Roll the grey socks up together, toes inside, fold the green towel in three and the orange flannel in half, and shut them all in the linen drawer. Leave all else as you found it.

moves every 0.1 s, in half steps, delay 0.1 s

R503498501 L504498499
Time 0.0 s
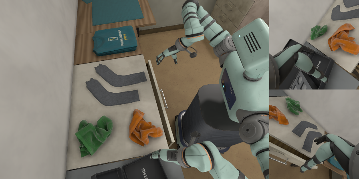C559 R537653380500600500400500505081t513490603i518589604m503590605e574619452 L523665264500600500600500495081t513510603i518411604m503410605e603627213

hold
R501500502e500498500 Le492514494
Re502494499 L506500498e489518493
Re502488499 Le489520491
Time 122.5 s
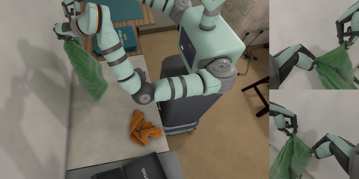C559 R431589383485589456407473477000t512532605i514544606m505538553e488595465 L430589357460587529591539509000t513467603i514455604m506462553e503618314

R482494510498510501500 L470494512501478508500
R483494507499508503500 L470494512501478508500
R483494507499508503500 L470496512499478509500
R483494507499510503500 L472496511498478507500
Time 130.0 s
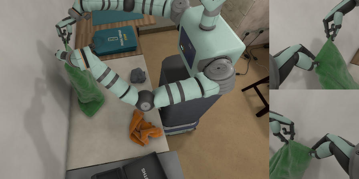C559 R410616388482586452414463466000t512532605i514544606m505538553e485616466 L414623363466586538589543483000t513467603i514455604m506462553e505635315

R492522559 L493528559501502504500
R493522559e512510532 L493524559502502506500e496498527
R493518557 L493522557502502506500e495486516
R493514551 L495516550502502506500e494482514
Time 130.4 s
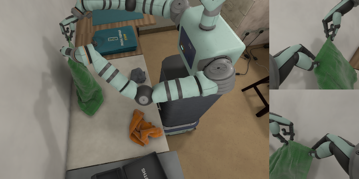C559 R407622401482586452414463465000t512532605i514544606m505538553e488620474 L411630377464585539587546483000t513467603i514455604m506462553e505637322

R495512544 L496514541502502506500e496488520
R496510535 L498510532
R498506528 L498508526501502502500
R500504519 L500506519501502502500
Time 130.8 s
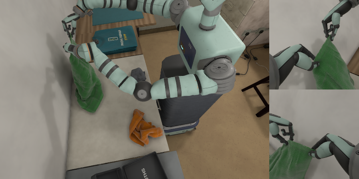C559 R405626411482586452414463465000t512532605i514544606m505538553e491622479 L409634387461583540585549482000t513467603i514455604m506462553e504635326

R502500512 L502502512
L504498505501500502500
hold
R504496499
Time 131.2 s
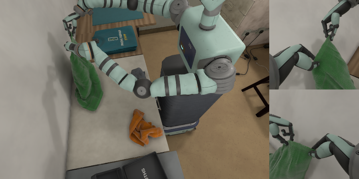C559 R405627415482586452414463465000t512532605i514544606m505538553e492622481 L409635390461582541585550481000t513467603i514455604m506462553e504635328

hold
hold
hold
hold
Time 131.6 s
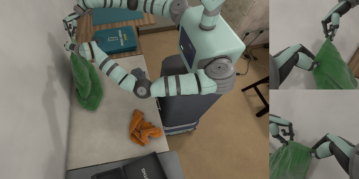C559 R405627415482586452414463465000t512532605i514544606m505538553e492622481 L409635390460582541585550481000t513467603i514455604m506462553e504635328

hold
hold
hold
hold
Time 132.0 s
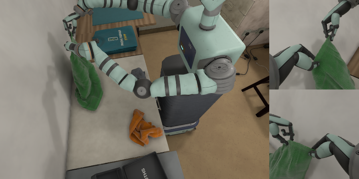C559 R405627415482586452414463465000t512532605i514544606m505538553e492622481 L409635390460582541585550481000t513467603i514455604m506462553e504635328

hold
hold
hold
R505500496 L505500494498498501500
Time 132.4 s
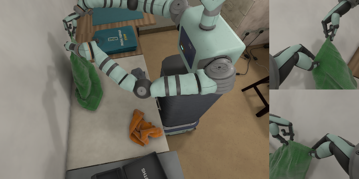C559 R405627415482586452414463465000t512532605i514544606m505538553e492622481 L409635390460582541585550481000t513467603i514455604m506462553e504635328

R506506494 L504504492
R512514492501500497500 L505508490498500501500
R517520488503502495500 L506510486
R524522482503504495500 L508510479497502499500
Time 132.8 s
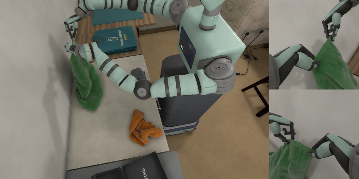C559 R406630414483587453413464465000t512532605i514544606m505538553e492623481 L409637389460583539585550481000t513467603i514455604m506462553e504636328

R532522475502506493500 L510510474496506499500
R539522471503508491500 L511510469497510497500
R543522465503512491500 L512508467499512496500
R549524461503514491500 L516510465498516494500
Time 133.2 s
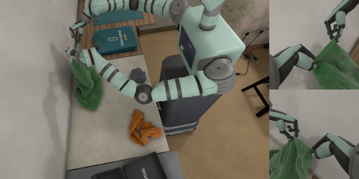C559 R413636408486588455409470470000t512532605i514544606m505538553e493624483 L410640383464584539584548475000t513467603i514455604m506462553e505638323

R552528460505516488500 L520516464498518494500
R554532460503516489500 L523522466498520494500
R556540457501518489500 L525530467498522492500
R556548457501518491500 L530540468498520492500
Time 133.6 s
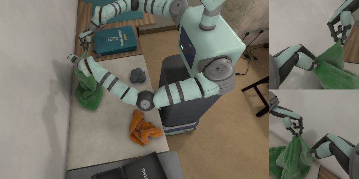C559 R424644400487590459404478481000t512532605i514544606m505538553e493624483 L415645376473586542582544463000t513467603i514455604m506462553e506640316

R554554460501516491500 L533546466496518493500
R551558463502516493500 L534554468496518493500
R551560461500514494500 L536558470496518495500
R551560461500514494500 L538558469496518495500
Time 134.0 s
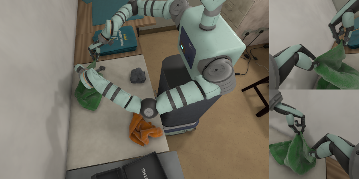C559 R435657391487591462402484494000t512532605i514544606m505538553e492630479 L422657369483589543578539450000t513467603i514455604m506462553e510646310

R551562463501516496500 L540558466496516495500
R552564465501514497500 L542560466496516493500
R550564465499514498500 L544562467496516493500
R548564466500514500500 L543562465496516495500
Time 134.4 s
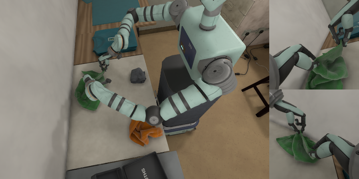C559 R446671383486592463401486505000t512532605i514544606m505538553e491640473 L430671363492590542572534440000t513467603i514455604m506462553e515654304

R546564466500512500500 L543560465496516495500
R545560469500512500500 L540556468496514495500
R542556472500510500500e511544461 L539552471497512497500
R538554473500508500500e510538465 L536548476497510497500
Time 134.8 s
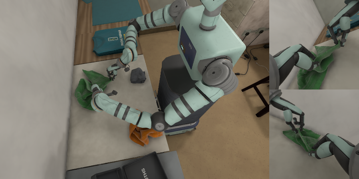C559 R455686376482592465402487514000t512532605i514544606m505538553e493652464 L440684355500592540566531431000t513467603i514455604m506462553e522661300

R534550476500508500500e513536469 L533546477497508497500
R530542482500506500500 L527538481497506499500
R523534486502504499500 L524528484497506499500
R518524490 L517520488
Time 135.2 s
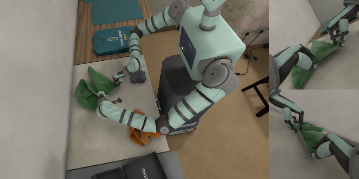C559 R462697371480592466403487520000t512532605i514544606m505538553e496660457 L446694350503592539562529427000t513467603i514455604m506462553e527666297

R513514494500502500500 L510512493499502498500
L506504498
hold
R503498501
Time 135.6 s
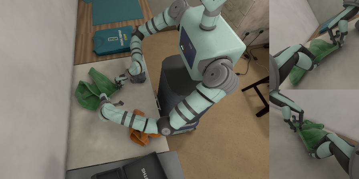C559 R464700370480592466403487521000t512532605i514544606m505538553e497664454 L448697349504592538561528426000t513467603i514455604m506462553e529667296

hold
L502496499
Rt502509497i502492497m500499502 Lt501496499i501504498m500500502
Rt501496499i499506500m500498506 L502498499t500507501i499493501m500501506
Rt501487500i499516500m500500506 Lt500514501i499485501
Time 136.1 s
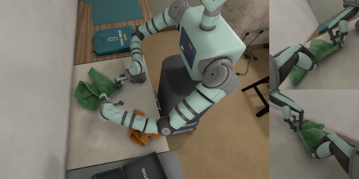C559 R464700370480592466403487521000t512532605i515544606m505538554e497664454 L448697349504592538561528426000t513467603i514454604m506463553e529667296

Rt501485499i498517499m500500505 Lt500515501i499485500m499501507
Rt500488500m500500502 Li499489500
Rt500495500i499506500m500500502 Lt500505500i500496500m500500504
Rm500500502
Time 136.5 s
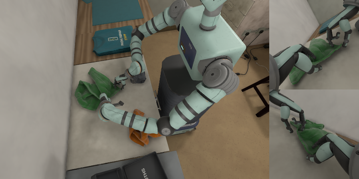C559 R464700370480592466403487521018t513518604i513560605m505537560e498664455 L448697349504592538561528426017t513481604i513439605m505464561e529667296

hold
R504496499i500499500 L504498501
Rm500500501 L506498500
R506498498 L506500498
R506500498 L506500498
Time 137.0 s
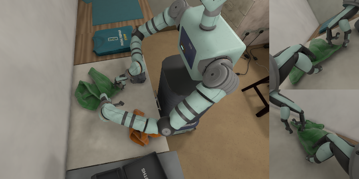C559 R464700369480592466403487521019t513518605i513561605m505537562e498664454 L449697349504592538561528426018t513482604i513439605m506464563e529668296

R506500498m500500501 L506500498
R506498498 L506500498
R506498498 L506502498
R506498498 L506500498
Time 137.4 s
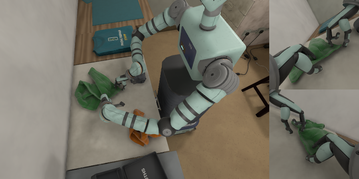C559 R465700369480592466403487521019t513518605i513561605m505537562e498664454 L449698348504592538561528426018t513482604i513439605m506464563e530668295

L506500498
R504498499
L504498499
R504496501
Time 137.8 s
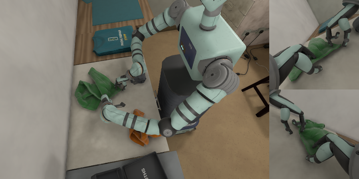C559 R466700368480592466403487521019t513518605i513561605m505537562e498665453 L450699348504592538561528426018t513482604i513439605m506464563e531669295

R503488501 L503490501
R503480501 L503478501
R501468502e492488501 L503466501
R497456505501498502500e487480504 L503456501498498501500
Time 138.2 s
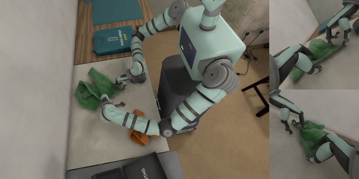C559 R466698368480592466403487521019t513518605i513561605m505537562e498665453 L450696347504592538561528426018t513482604i513439605m506464563e531668294

R488452514503492501500e482470516 L506454506496490501500
R477458526504486501500 L512458511494482502500t500502500i500498500
R464466539507476502500 L516470516492472501500
R452476553511470503500 L517480522489464499500
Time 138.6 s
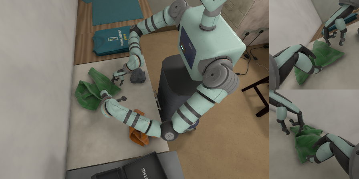C559 R462689372482593467402485512019t513518605i513561605m505537562e495659457 L451687349500594535569525432019t513483604i513439605m506464563e532666290

R442482562512466505500 L521486527487458500500
R439488566512462505500 L523492526485454500500
R439490566512460505500e504436566 L523494526485454499500e501520523
R438490564511462507500e507438554 L521492527486454496500
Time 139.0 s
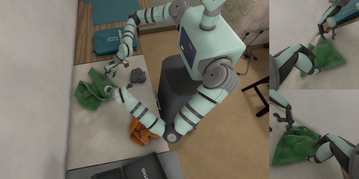C559 R449686386488595472403483484019t513518605i513561605m505537562e493646473 L455686354491597523587519455021t513484604i513438605m506464563e535667288

R441492559509462510500 L519494526488452495500
R444494554509462510500 L521496525490452495500
R448498548507462510500 L521496527490452495500
R450500541506464511500 L521498527492450494500
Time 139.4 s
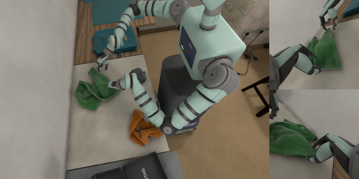C559 R435685399489596476413479455019t513518605i513561605m505537562e495633483 L460685359488599511598513488021t513484604i513438605m506464563e533672297

R455504535504464511500 L521500527494450494500
R458504532502464512500 L521500525496452493500e492520580
R461500529500472515500 L519500521496460495500e491510564
R464498524500478515500 L516500518496466495500e495508558
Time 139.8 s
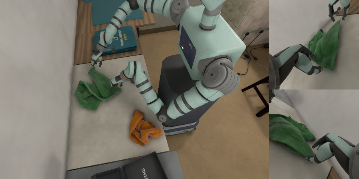C559 R424687407487596475430473434019t513518605i513561605m505537562e493623483 L464685365490599502597509524021t513484604i513438605m506464563e532677314

R472500517501478510500 L516498516496470495500
R473502521501476508500 L516500516496468495500
R472502524499476511500 L516500516498466494500e512506570
R478502517499480509500 L513500515499474496500e506500551
